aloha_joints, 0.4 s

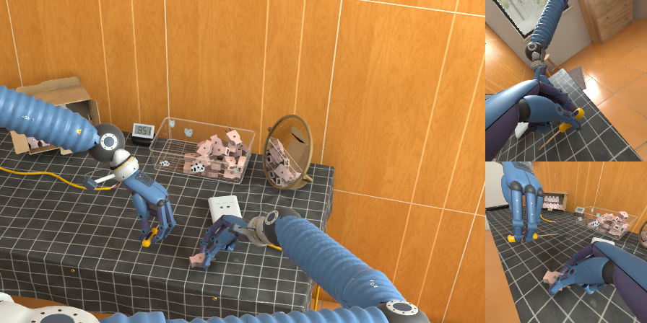R joints 80 66 -95 100 128 -33 -12, 676 -294 628, -31 56 -77, 88 47 -1, 15, tips 17 19 145, 15 61 142, 7 37 67, -9 32 59. L joints 106 15 -118 91 -40 34 135, 654 -167 685, -24 -7 -97, 2 100 -8, 13, tips 15 -27 145, 24 -55 142, 7 -55 142, -9 -29 61. Torso joints 216. Camera -521 -616 1936, 76 15 -64, 23 -97 3
[1.859, 0.266, -2.053, 1.593, -0.695, 0.589, 2.358, 0.11, 0.015, -0.027, 0.145, 0.024, -0.055, 0.142, 0.007, -0.055, 0.142, -0.009, -0.029, 0.061, 1.402, 1.149, -1.651, 1.748, 2.232, -0.570, -0.209, 0.13, 0.017, 0.019, 0.145, 0.015, 0.061, 0.142, 0.007, 0.037, 0.067, -0.009, 0.032, 0.059, 0.216]

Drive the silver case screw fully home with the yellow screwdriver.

[1.783, 0.295, -1.948, 1.545, -0.520, 0.658, 2.432, 0.00, 0.018, -0.057, 0.141, 0.021, -0.040, 0.136, 0.005, -0.041, 0.135, -0.009, -0.029, 0.061, 1.401, 1.149, -1.650, 1.748, 2.233, -0.568, -0.212, 0.00, 0.015, 0.029, 0.145, 0.016, 0.052, 0.139, 0.007, 0.037, 0.066, -0.009, 0.033, 0.059, 0.216]
